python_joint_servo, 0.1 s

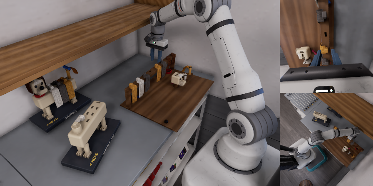R joints 20 36 80 1 62 -123, 645 -208 179, 3 1 -100, 98 21 3, 32. Torso joints 484. Base. Camera -21 564 699, 58 -56 -60, -71 -71 -2
arm.servo_j([0.350, 0.633, 1.401, 0.024, 1.083, -2.140])
arm.gripper.move(0.032)
torso.move(0.484)
base.move(0.000, 0.000, 0.000)

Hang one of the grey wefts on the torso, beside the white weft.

arm.servo_j([0.417, 0.692, 1.302, 0.023, 1.112, -2.179])
